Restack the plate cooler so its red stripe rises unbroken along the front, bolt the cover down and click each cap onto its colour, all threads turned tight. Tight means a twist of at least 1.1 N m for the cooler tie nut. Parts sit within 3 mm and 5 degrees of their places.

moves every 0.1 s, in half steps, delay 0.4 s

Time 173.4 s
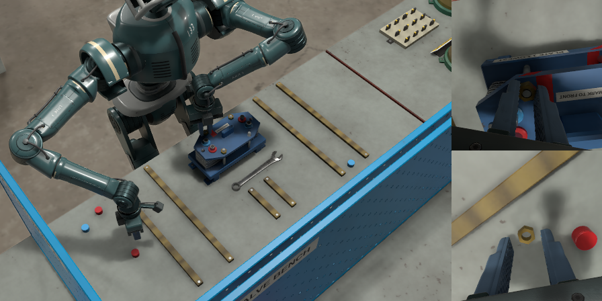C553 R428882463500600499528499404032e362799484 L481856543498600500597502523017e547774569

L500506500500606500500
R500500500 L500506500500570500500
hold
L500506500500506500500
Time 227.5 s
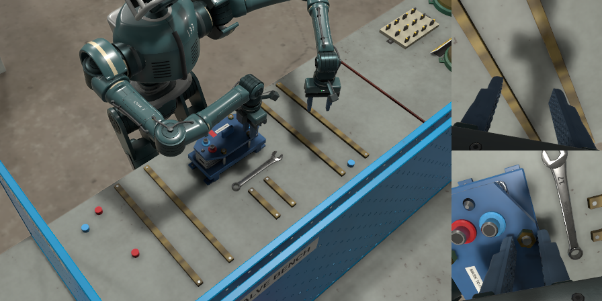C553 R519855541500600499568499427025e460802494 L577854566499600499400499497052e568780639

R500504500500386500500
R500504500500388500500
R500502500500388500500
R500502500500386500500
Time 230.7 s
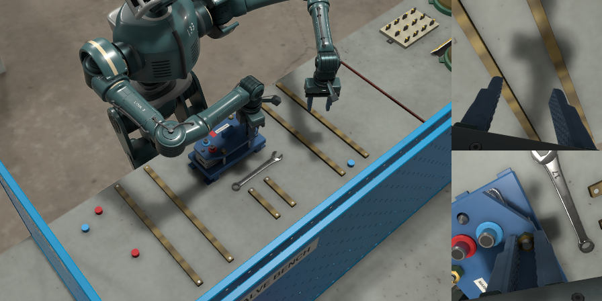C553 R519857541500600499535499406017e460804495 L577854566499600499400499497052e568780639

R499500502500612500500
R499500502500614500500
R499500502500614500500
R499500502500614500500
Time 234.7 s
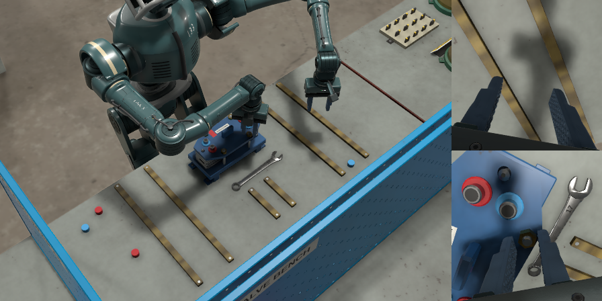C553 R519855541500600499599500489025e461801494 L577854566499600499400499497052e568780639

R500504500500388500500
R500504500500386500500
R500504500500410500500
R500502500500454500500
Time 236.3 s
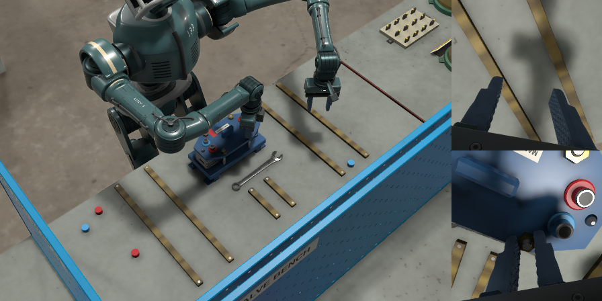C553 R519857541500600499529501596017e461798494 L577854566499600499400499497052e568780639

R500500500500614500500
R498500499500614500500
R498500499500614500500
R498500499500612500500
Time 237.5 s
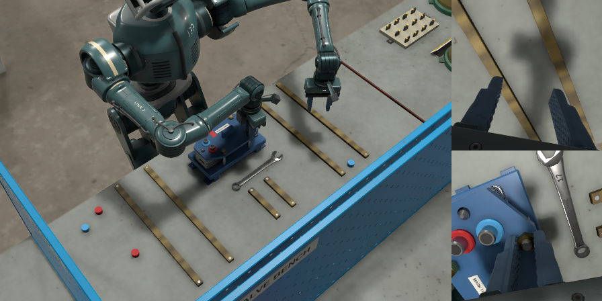C553 R519857541500600499544499410017e460804495 L577854566499600499400499497052e568780639

R497500500502614501500
R497498500502614501500
R499498502500612500500
R499498502500614500500
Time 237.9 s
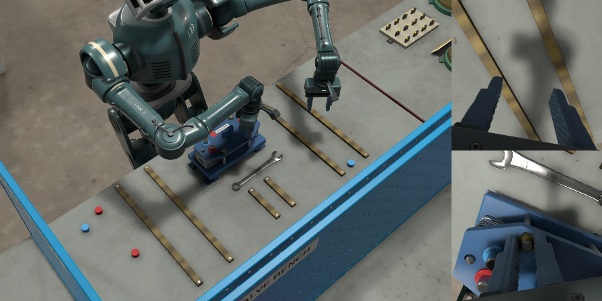C553 R519857541501600499465499406017e460807495 L577854566499600499400499497052e568780639

R499498502501612498500
R499498502501614498500
R499498502501614498500
R500498500501614498500
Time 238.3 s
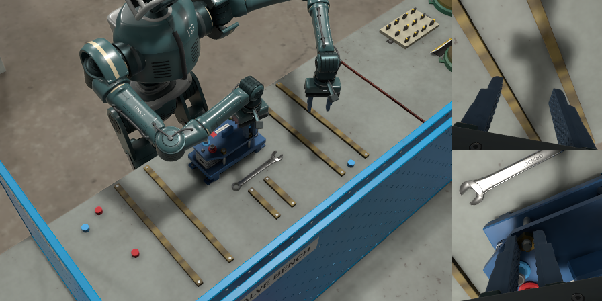C553 R519857541500600499408500460017e460811496 L577854566499600499400499497052e568780639

R500498500501590498500
R500498500500548500500
R502498501500516500500
hold
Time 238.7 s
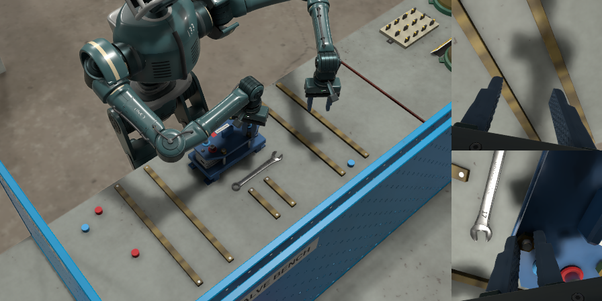C553 R519857541500600499408501538017e459815498 L577854566499600499400499497052e568780639

hold
R500498500501502498510
R500498500501502498508
R500498500500502500500
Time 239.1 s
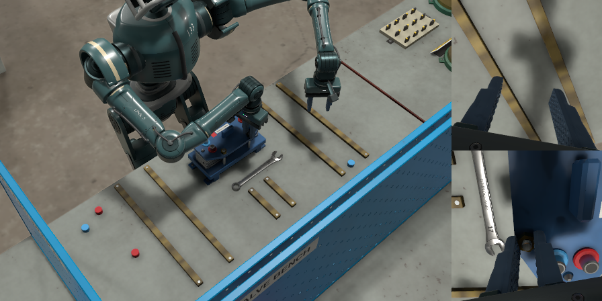C553 R519857541500600499423501564017e459818499 L577854566499600499400499497052e568780639

hold
R500498500500480500500
R500498500500442500500
R500496500500412500500e502486494
R500496500499402502500
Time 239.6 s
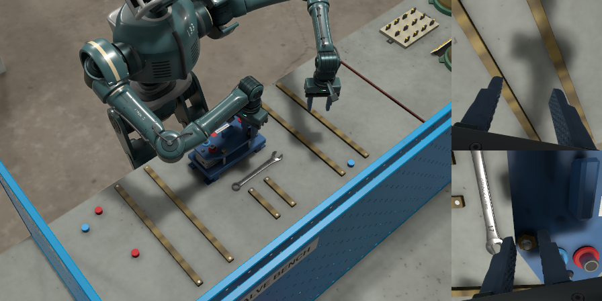C553 R519857541501600499424501565025e459818498 L577854566499600499400499497052e568780639

R500496500500402500500
R500498500500404500500
R498500499500404500500
R500502500500402500500
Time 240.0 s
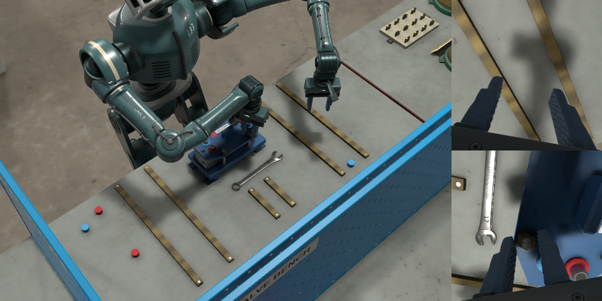C553 R519856541501600499406501535025e459816498 L577854566499600499400499497052e568780639

R500502500500402500500
R500504500500402500500
R500504500498402499500
R500504500498402499500
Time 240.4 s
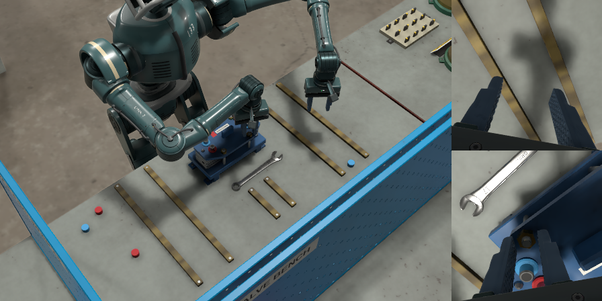C553 R519856541500600499406500467025e460812496 L577854566499600499400499497052e568780639

R500502500500424500500
R500502500500460500500
R500500500500488500500
hold
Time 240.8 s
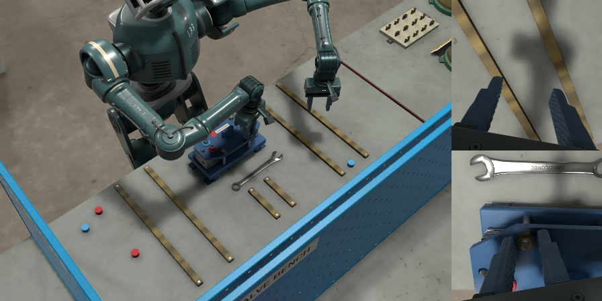C553 R519857541500600499449499414025e460808495 L577854566499600499400499497052e568780639

R500500500500500500475
hold
hold
hold
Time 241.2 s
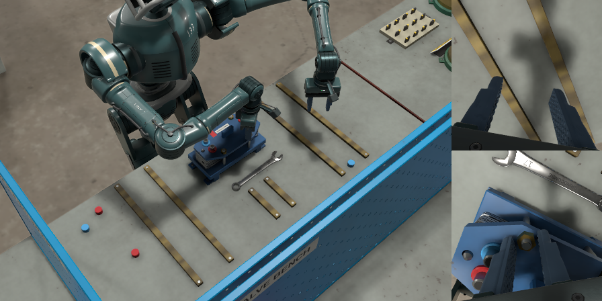C553 R519857541501600499482499402025e460807495 L577854566499600499400499497052e568780639

hold
hold
R500500500500520500500
R500500500500552500500
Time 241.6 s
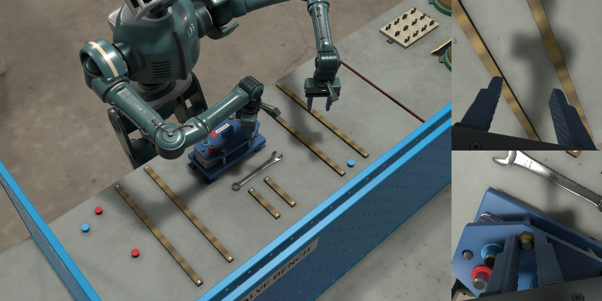C553 R519857541501600499482499402017e460807495 L577854566499600499400499497052e568780639

R500500500500578500500
R500500500500588500500
R500500500500572500500e499516504
R500500500500540500500
hold
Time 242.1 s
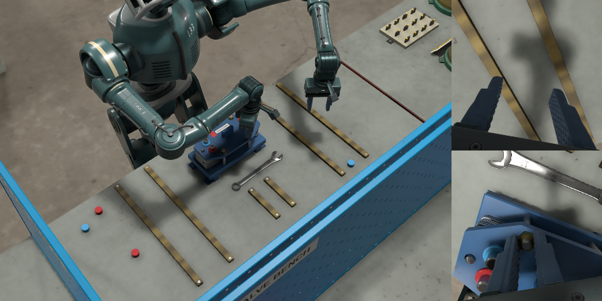C553 R519857541501600499468499405017e460808495 L577854566499600499400499497052e568780639

hold
R500500500500538500500
R500500500500572500500
R500500500501590498500
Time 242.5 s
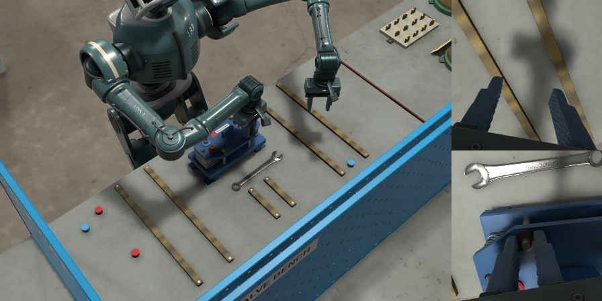C553 R519857541500600499430499429017e460810496 L577854566499600499400499497052e568780639

R500500500501586498500
R500500500500558500500
R498500499500528500500
hold
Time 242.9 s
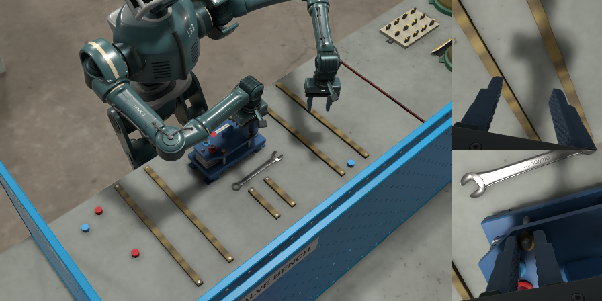C553 R519857541500600499415499447017e460811496 L577854566499600499400499497052e568780639

hold
R498500499500504500510
R498500499500504500506
R500498500500502500500
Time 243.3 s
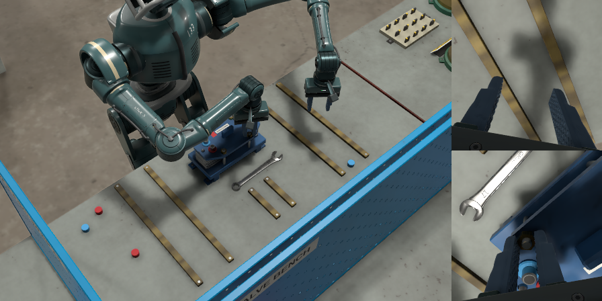C553 R519857541500600499401500483018e460813497 L577854566499600499400499497052e568780639

hold
R502496501
R500476500e504478495
R499454504500496500500e508458494
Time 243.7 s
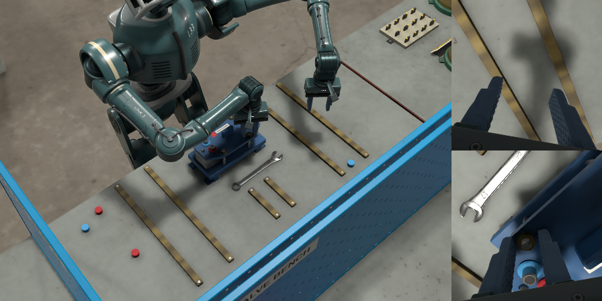C553 R519857541500600499401500485027e459813497 L577854566499600499400499497052e568780639

R484438526500490500500e511442493
R462438552500484500500e513442498
R442456572500480500500e511446499
R434482575500480500500e510462503
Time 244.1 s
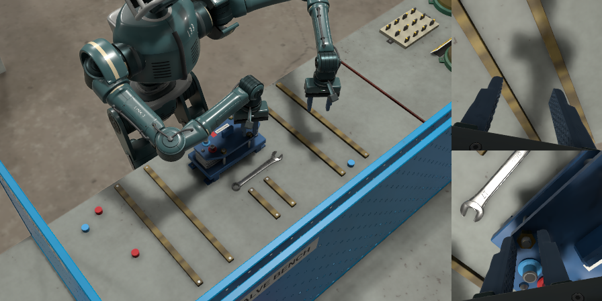C553 R519855541500600499401500485024e460811496 L577854566499600499400499497052e568780639

R444508560502484501500e509484508
R462524542502480501500
R483522520500448503500
R494512508500410500500
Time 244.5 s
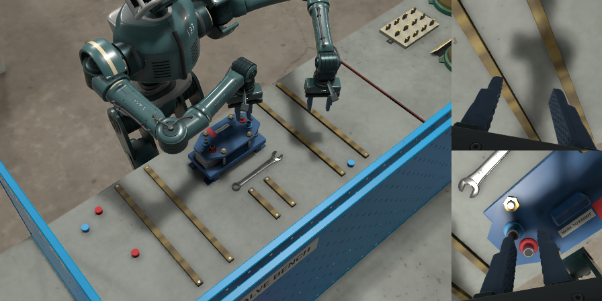C553 R512844550501600499403501475024e462800495 L577854566499600499400499497052e568780639

R500504500500388500500
R500504500500384500500
R500504500500384500500
R500504500500384500500
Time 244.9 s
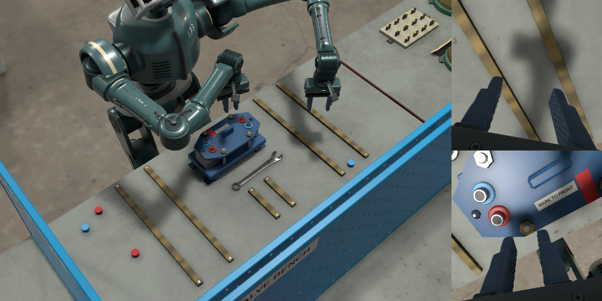C553 R504847560501600499410500455024e464798497 L577854566499600499400499497052e568780639

R501504498500384500500
R501504498500384500500
R500506500500384500500
R500504500500382500500
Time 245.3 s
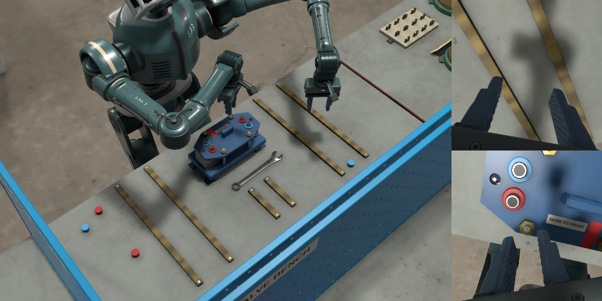C553 R504848560501600499470499405024e464797497 L577854566499600499400499497052e568780639

R500504500500384500500
R500504500500384500500
R500504500500384500500
R500504500500384500500
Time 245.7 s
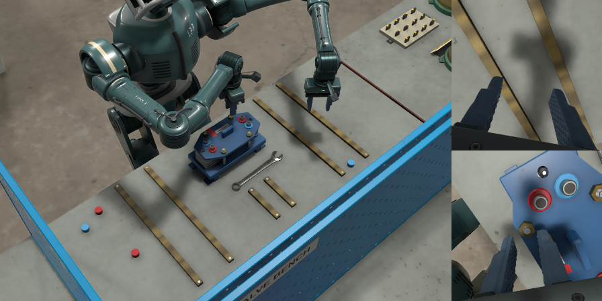C553 R504848560500600499550499414024e463796496 L577854566499600499400499497052e568780639

R500504500500384500500
R500504500500382500500
R500504500500382500500
R500504500500384500500
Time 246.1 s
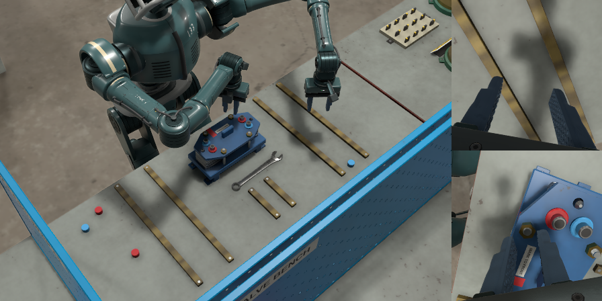C553 R504849560500600499598500479024e464795496 L577854566499600499400499497052e568780639

R500504500500384500500
R500506500500384500500
R500506500500384500500
R500504500500384500500
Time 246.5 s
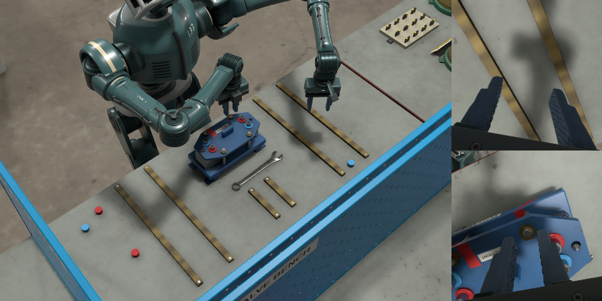C553 R504850560500600499581500558024e464794496 L577854566499600499400499497052e568780639

R500504500500382500500
R500504500500392500500
R500502500500430500500
R500500500500472500500
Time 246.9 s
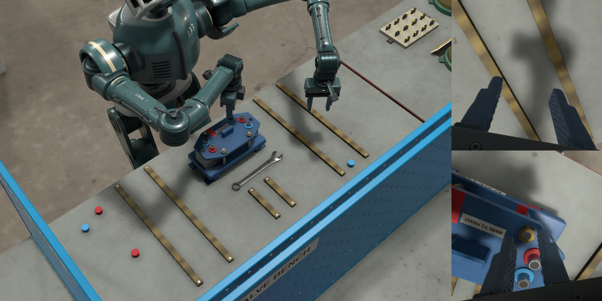C553 R504851560500600499513501599024e464793496 L577854566499600499400499497052e568780639

hold
hold
R500510500
R500520500
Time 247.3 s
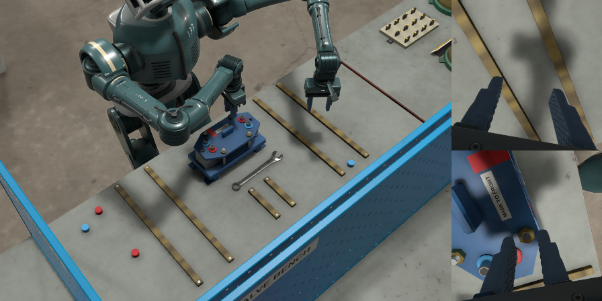C553 R504852559500600499445501584024e464793497 L577854566499600499400499497052e568780639

R500522500
R502518501
R500510500
R500504500
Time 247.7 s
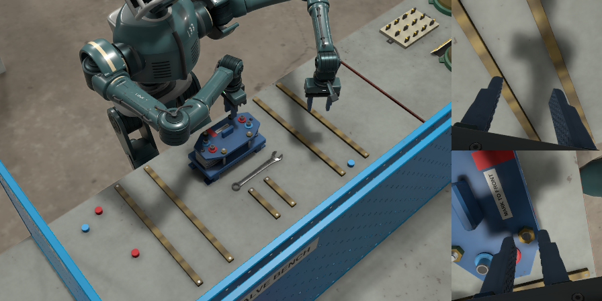C553 R504852559500600499443501582024e464793497 L577854566499600499400499497052e568780639

hold
R500500500500500500476
hold
hold
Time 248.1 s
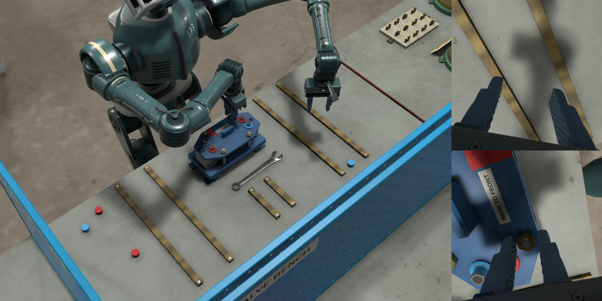C553 R504856560500600499443501582024e464795497 L577854566499600499400499497052e568780639

hold
R500500500500506500500
R500500500500544500500
R500500500500586500500
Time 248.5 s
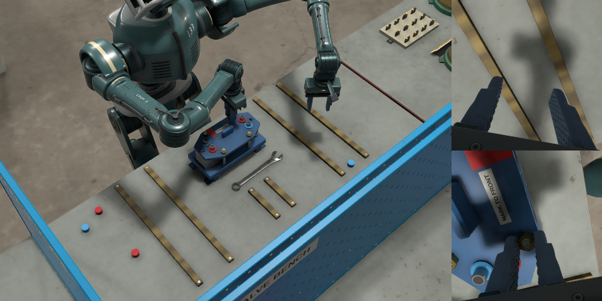C553 R504856559500600499443501582018e464795497 L577854566499600499400499497052e568780639

R500500500500608500500
R500500500500612500500e499518502
R500500500500614500500
R500500500501614498500
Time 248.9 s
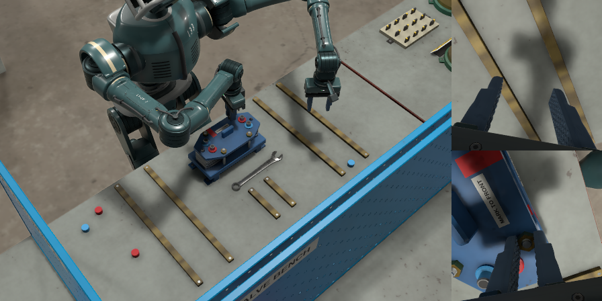C553 R504856559500600499461501592017e464795497 L577854566499600499400499497052e568780639

R500500500500612500500
R500500500500612500500
R500500500500614500500
R500500500500614500500
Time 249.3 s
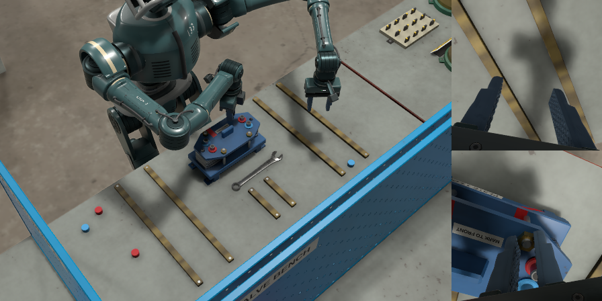C553 R504856559500600499539501592017e463798497 L577854566499600499400499497052e568780639

R500500500500612500500
R500500500500612500500
R500500500500614500500
R500500500500614500500
